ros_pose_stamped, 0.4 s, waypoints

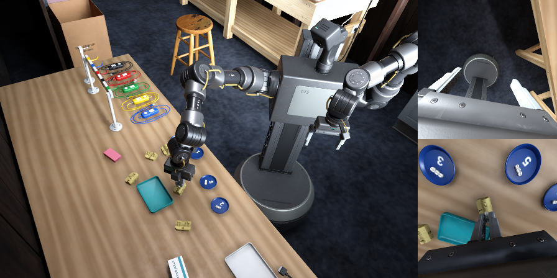R 544 -538 55, -1 0 -100, 24 97 0, 9. L 387 -5 228, 0 0 -100, 0 -100 0, 110. Camera 1206 -396 1046, -68 -4 -73, -13 99 6
right_pose: {position: {x: 0.5444, y: -0.5376, z: 0.0553}, orientation: {x: -0.119, y: -0.993, z: 0.001, w: 0.006}}
right_gripper: {position: 0.0093}
left_pose: {position: {x: 0.3870, y: -0.0054, z: 0.2282}, orientation: {x: -1.000, y: -0.001, z: 0.001, w: 0.000}}
left_gripper: {position: 0.1100}

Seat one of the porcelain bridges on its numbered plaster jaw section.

right_pose: {position: {x: 0.5378, y: -0.5364, z: 0.0487}, orientation: {x: -0.119, y: -0.993, z: -0.001, w: 0.002}}
right_gripper: {position: 0.0065}
left_pose: {position: {x: 0.3869, y: -0.0055, z: 0.2283}, orientation: {x: -1.000, y: 0.000, z: 0.000, w: 0.000}}
